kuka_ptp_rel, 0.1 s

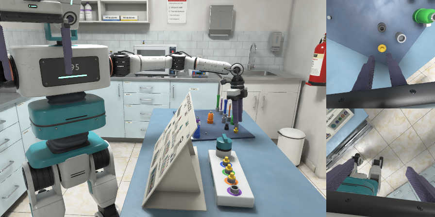R joints 125 34 -77 99 -53 115 -103, 345 -140 405, 0 0 -100, 0 -100 0, 128. L joints 88 87 -94 54 -83 78 -26, 359 732 84, 12 1 -99, -13 99 0, 30. Torso joints 395. Base. Camera 1002 -264 495, -75 59 -30, 62 79 1

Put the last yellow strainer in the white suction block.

L: PTP_REL {A1 -0.55, A2 0.04, A3 -0.25, A4 -0.27, A5 0.55, A6 -0.62, A7 -0.41}
